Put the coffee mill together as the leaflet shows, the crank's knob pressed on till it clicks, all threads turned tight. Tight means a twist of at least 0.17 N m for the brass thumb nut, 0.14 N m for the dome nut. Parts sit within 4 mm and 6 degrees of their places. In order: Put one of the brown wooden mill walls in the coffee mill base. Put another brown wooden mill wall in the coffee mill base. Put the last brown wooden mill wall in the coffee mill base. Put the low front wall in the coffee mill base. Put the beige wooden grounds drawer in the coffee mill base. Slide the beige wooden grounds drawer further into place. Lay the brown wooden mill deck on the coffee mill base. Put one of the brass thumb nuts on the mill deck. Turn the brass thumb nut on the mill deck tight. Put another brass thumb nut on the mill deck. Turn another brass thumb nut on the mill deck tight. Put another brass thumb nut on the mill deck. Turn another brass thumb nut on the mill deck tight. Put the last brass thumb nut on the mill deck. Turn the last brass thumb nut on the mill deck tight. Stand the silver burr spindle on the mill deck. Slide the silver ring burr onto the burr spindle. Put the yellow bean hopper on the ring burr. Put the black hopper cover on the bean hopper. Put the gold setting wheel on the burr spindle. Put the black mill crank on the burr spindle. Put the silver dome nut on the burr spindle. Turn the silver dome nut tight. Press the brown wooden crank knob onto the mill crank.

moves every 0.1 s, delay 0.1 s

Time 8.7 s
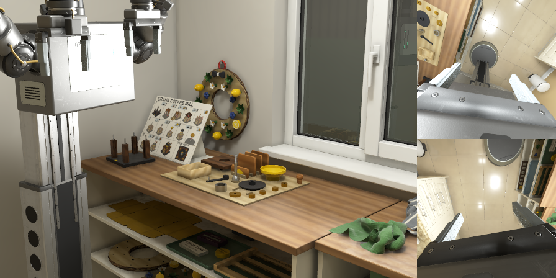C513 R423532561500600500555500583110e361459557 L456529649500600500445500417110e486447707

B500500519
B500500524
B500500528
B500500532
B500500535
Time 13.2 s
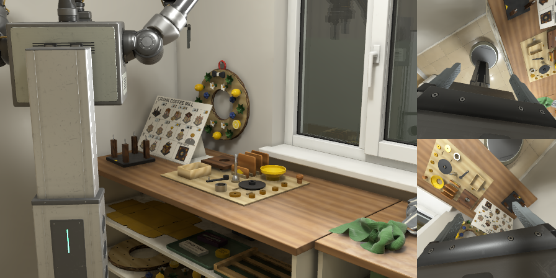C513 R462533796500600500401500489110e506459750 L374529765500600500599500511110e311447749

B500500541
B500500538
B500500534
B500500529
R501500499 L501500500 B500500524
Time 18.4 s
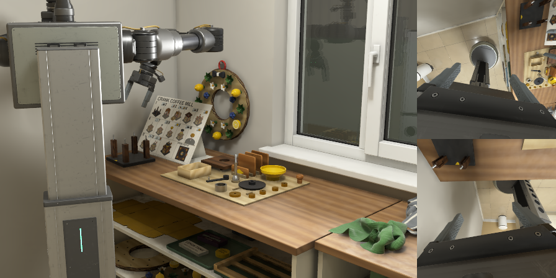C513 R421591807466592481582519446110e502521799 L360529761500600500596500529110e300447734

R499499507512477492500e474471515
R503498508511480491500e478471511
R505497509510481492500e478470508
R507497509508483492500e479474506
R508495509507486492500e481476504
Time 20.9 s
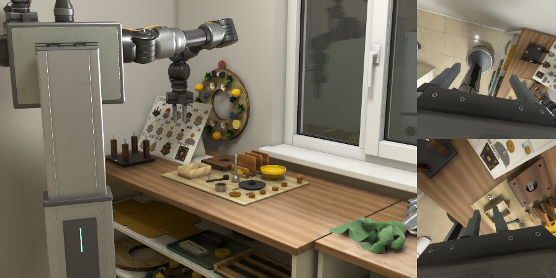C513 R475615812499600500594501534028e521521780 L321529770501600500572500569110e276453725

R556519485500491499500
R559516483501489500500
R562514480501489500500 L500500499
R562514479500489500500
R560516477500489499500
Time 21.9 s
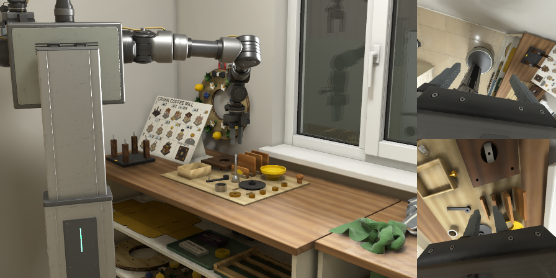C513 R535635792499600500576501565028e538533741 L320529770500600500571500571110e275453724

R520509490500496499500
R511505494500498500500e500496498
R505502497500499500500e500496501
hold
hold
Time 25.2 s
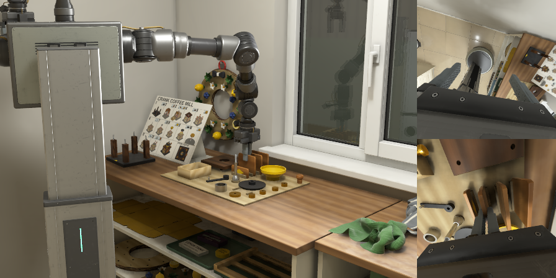C513 R542648790500600500574500567007e536531750 L320529770500600500571500571110e275453724

R496473501
R490468506
R481468511
R471472517
R464475522
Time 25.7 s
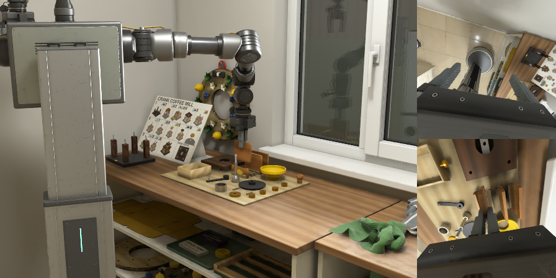C513 R534633794500600500574500567007e538528744 L320529770500600500571500571110e275453724

R458480525500501500500
R454483527
R453486528
R451487529
R449488530499501500500
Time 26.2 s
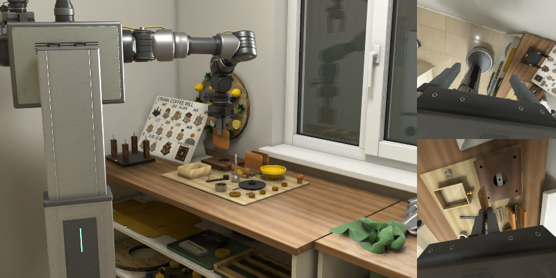C513 R509624808500600501575500566007e533529758 L320529770500600500571500571110e275453724

R446488532
R444487533500501500500
R444486532
R444486532500501500500e468492547
R445486532e463485548
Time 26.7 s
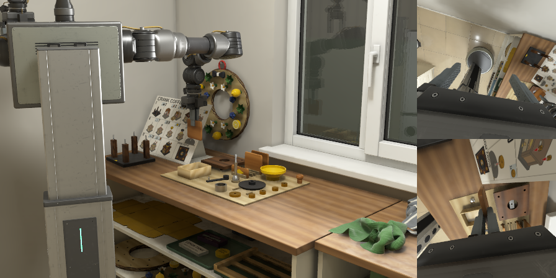C513 R480617824500600500576500565007e519528783 L320529770500600500571500570110e275453724

R445485533500501500500e457480546
R444487532e453481543
R443490533e449479540
R444493533501501500500e446487536
R444494534e444493532
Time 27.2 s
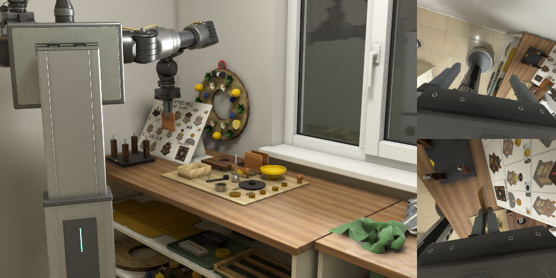C513 R449611841500600500577500564007e492519805 L320529770500600500571500571110e275453724

R445498532 L500500500
R450504529500501500500
R457509525
R466514520
R475517515501500501500
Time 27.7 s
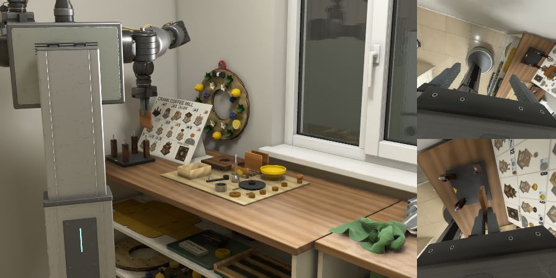C513 R425613854500600499578500563007e468520815 L320529770500600500571500570110e275453724

R485519509
R493518505
R497515502
R499509500
R500504499
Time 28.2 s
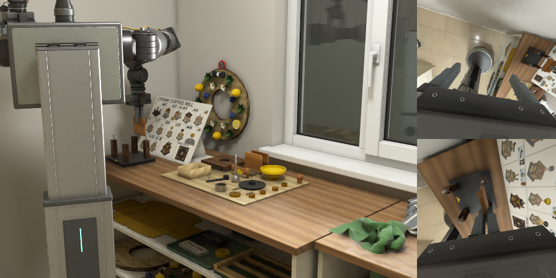C513 R419622858500600500578500563007e457527817 L320529770500600500571500570110e275453724

hold
hold
R500500500
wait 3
R500501501
R500504502
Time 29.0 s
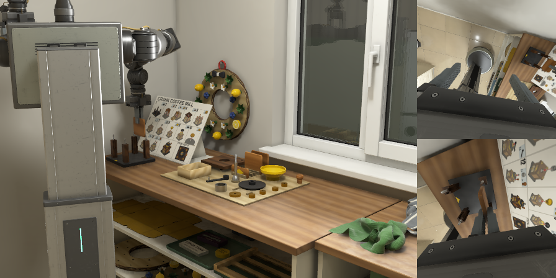C513 R419623858500600500578500563007e457528817 L320529770500600500571500571110e275453724

R500508502
R501510501
R501509500
R500506500
R500503500
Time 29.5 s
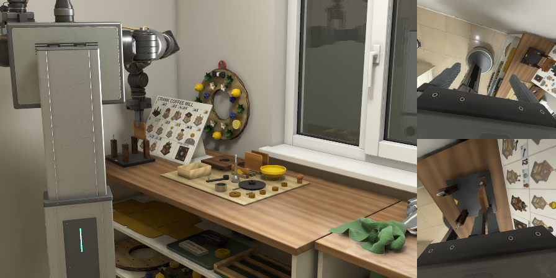C513 R419627859500600500578500563007e456531817 L320529770500600500571500571110e275453724

hold
hold
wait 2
R500503500
R500509500
R500517500
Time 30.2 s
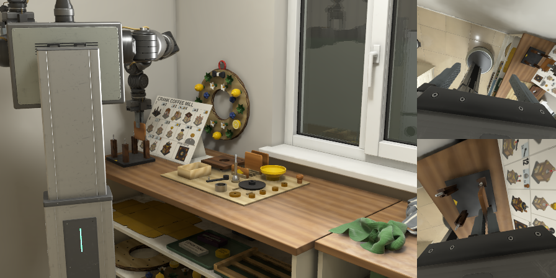C513 R419629859499600500578500563007e455532817 L320529770500600500571500570110e275453724

R500524500500500499500
R500529500
R500531500
R500527500
R500520500
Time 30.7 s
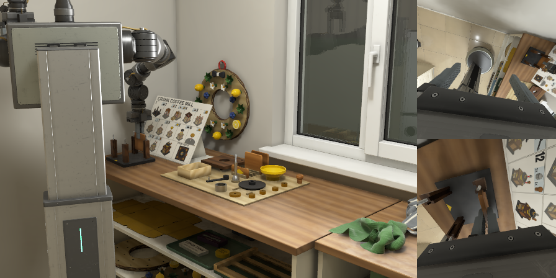C513 R419644859500600500578500563007e450542816 L320529770500600500571500570110e275453724

R500512500
R500506500
hold
R500501500
hold
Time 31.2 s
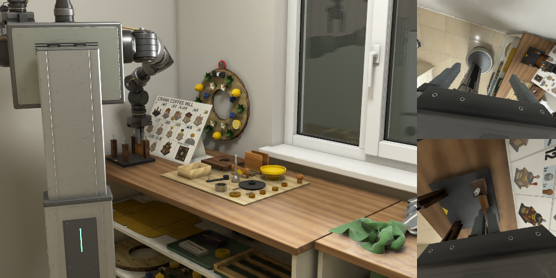C513 R419647859500600500578500563007e449545816 L320529770500600500571500570110e275453724

hold
R500500500500500500513
hold
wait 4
R500496499
R500491499
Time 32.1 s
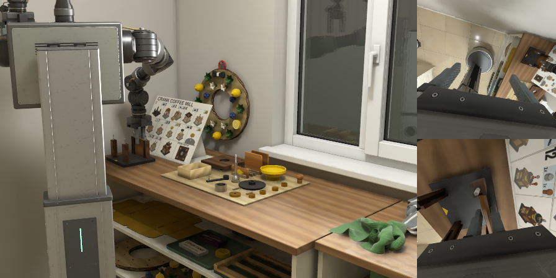C513 R419647859500600500578500563020e449544816 L320529770500600500571500571110e275453724

R501482500
R503474498
R510468495
R520468490
R530474485
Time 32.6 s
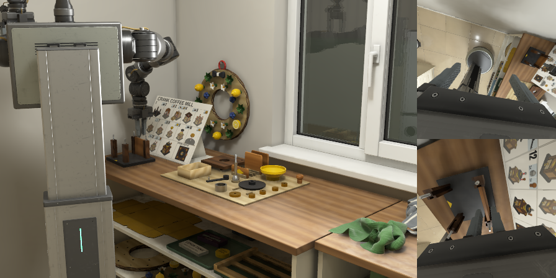C513 R424634857500600501578499563020e459534816 L320529770500600500571500571110e275453724

R538481481499499500503
R544488477e547484486
R548493475500499500503
R550497474
R550499474499499500503
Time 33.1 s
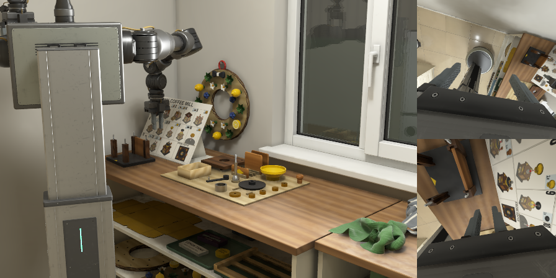C513 R445627847500600501577499564025e480528811 L320529770500600500571500570110e275454724

R554500472
R557500471
R560500469500499500500
R559501469
R559501469
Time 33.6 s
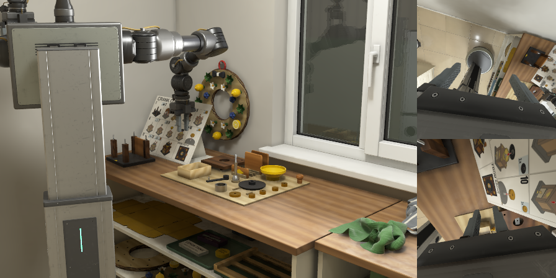C513 R478628831500600500576500565028e512527791 L320529770500600500571500570110e275454724

R560502469500499500500
R559503470
R558505470
R559506470500499500500
R559507470
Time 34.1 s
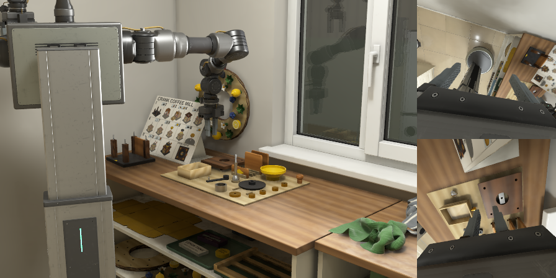C513 R511630815500600500575500566028e530529766 L320529770500600500571500571110e275454724

R558508470
R558509470500499499500
R553510473
R546511477
R538510481
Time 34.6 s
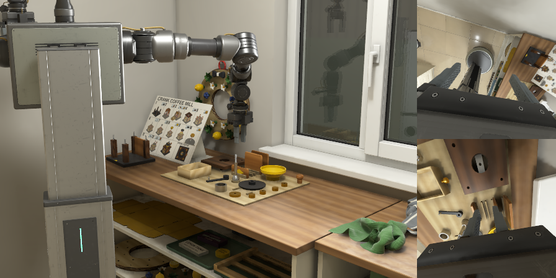C513 R540635801500600500574500567028e536531750 L320529770500600500571500571110e275453724

R527508486500499500500
R518506491
R511505494
hold
hold
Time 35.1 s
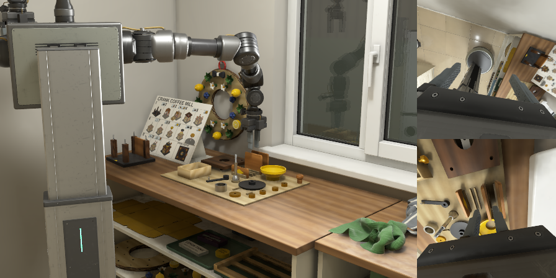C513 R549638796500600500573500568028e536531749 L320529770500600500571500571110e275453724

hold
hold
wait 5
R499503501
R499508500
R500515500
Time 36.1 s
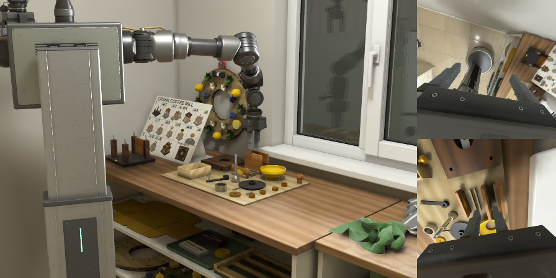C513 R549639797500600500573500568028e536531749 L320529770500600500571500570110e275453724

R501520500
R500521500
R500519499
R500512500
R500506500
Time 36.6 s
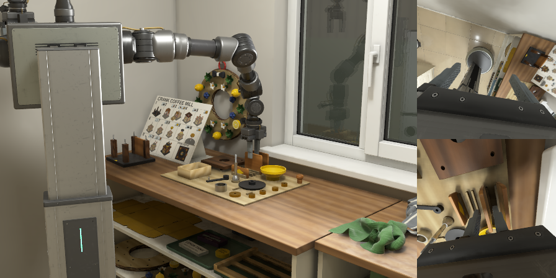C513 R549649797500600500573500568028e534533757 L320529770500600500571500570110e275453724

R499503499
hold
hold
R500499500500500500472
hold
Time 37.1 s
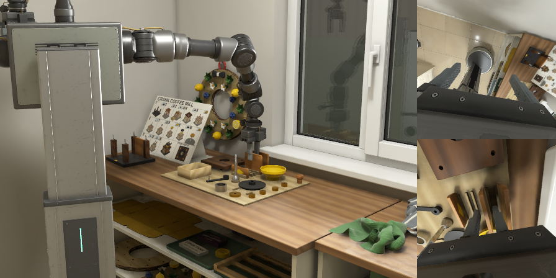C513 R549650797500600500574500568025e533533757 L320529770500600500571500570110e275453724

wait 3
R500500500
hold
hold
R500496500
R500491500
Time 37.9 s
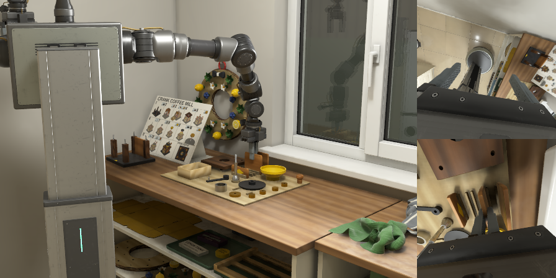C513 R549650797500600500574500568007e534533757 L320529770500600500571500570110e275453724

R500481500
R500471500
R498464499
R496461500500502500500
R488463504499505500500
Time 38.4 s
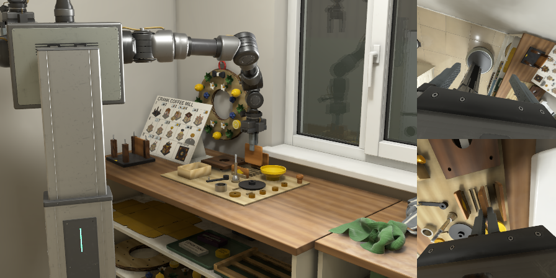C513 R549636797500600501574500568007e537530746 L320529770500600500571500570110e275453724

R479469508499507500500
R468477512500511500500
R460483514500514500500
R453489517500517500500
R447494519499519500500
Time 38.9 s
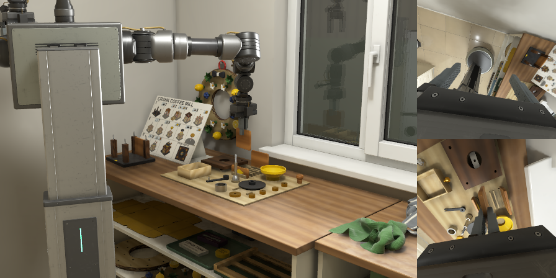C513 R533623802500600501585499552007e537529747 L320529770500600500571500571110e275453724

R441497521499521501500
R438498522500522501500
R436496523500523500500
R437492522500523500500
R439487521500522501500e478494544 Le500500500
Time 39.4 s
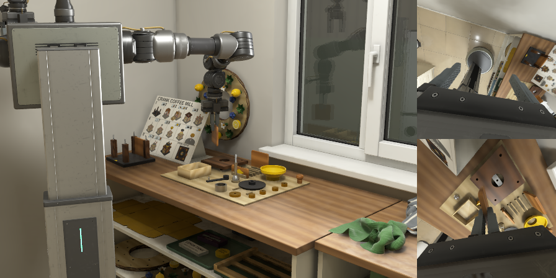C513 R501621812501600500599499516007e529529767 L320529770500600500571500571110e275453724

R439482521500522501500
R441478521500522500500
R442478520500521500500e467481543
R442479520500521500500e460473544
R440481521500522500500e455471543
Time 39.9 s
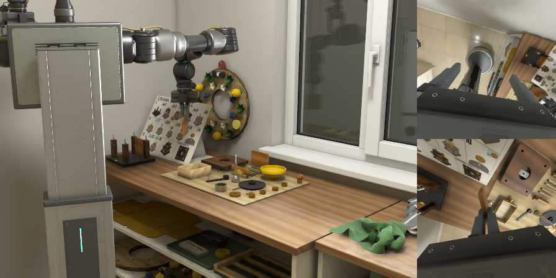C513 R472612822500600500598500480007e516524786 L320529770500600500571500571110e275453724

R439487521500523500500e452479540
R438491522500523500500e449485537
R439498522500522501500e448496533
R442503521500521501500e447503529
R448511518500519501500e450507524
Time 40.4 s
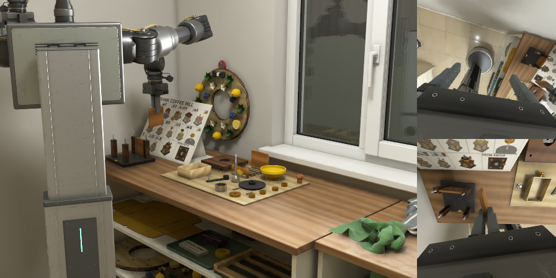C513 R436606833500600500580500439007e483515809 L320529770500600500571500570110e275453724

R458517514500516500500e459512518
R469522511501512500500e467516513
R478524508501508500500
R489524504501504501500
R496522501500502501500
